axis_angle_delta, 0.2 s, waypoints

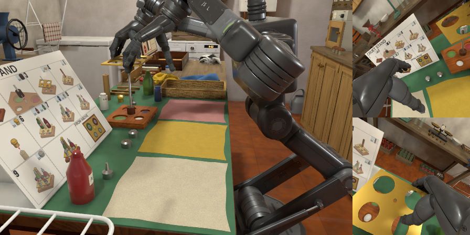R 522 8 216, 0 21 -98, 98 -20 -4, 78, tips 14 1 124, 21 97 126, 4 92 125, -12 93 121, -28 96 106. L 415 296 236, 0 0 -100, -100 0 0, 96, tips 15 12 123, 21 -106 124, 4 -106 125, -13 -107 122, -28 -104 102. Base. Camera 365 1066 385, -2 -93 -36, -100 3 0

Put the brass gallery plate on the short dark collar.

right position: -0.3 1.9 -0.5; rotation: 0.99 0.14 -0.07 0.4; gripper: 6.3; thumb: 0.0 4.2 -0.5; index: 0.0 -2.0 0.2; middle: 0.1 -0.9 -0.1; ring: 0.1 -0.6 0.0; little: -0.1 -0.6 0.2
left position: 0.0 0.0 0.0; rotation: 0.26 -0.96 0.09 0.1
